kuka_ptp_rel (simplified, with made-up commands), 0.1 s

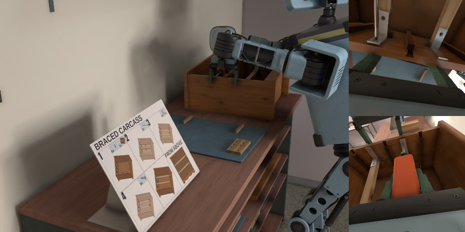R joints 93 27 -69 41 -44 87 -91, 616 -151 178, -15 90 -41, 98 17 1, 42. L joints 120 10 -101 77 -77 84 -14, 522 19 175, -1 1 -100, -98 -19 1, 110. Torso joints 466. Base. Camera -386 1723 750, 54 -76 -36, -82 -57 -2

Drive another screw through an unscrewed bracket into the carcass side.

R: PTP_REL {A1 -0.07, A2 0.09, A3 -0.01, A4 0.30, A5 -0.01, A6 -0.18, A7 0.11}
R: GRIP(31.9)
